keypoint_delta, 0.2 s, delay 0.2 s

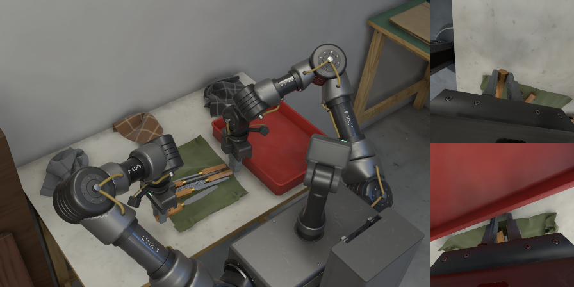R 101 1191 1151, 0 100 0, 45 0 -89, 21. L -114 1151 914, 0 100 0, -60 0 80, 20. Base. Camera 1212, 2 69 72, 100 -3 0

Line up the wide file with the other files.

R498500499502501497498501505 L500500500505499494496499506 B500500500
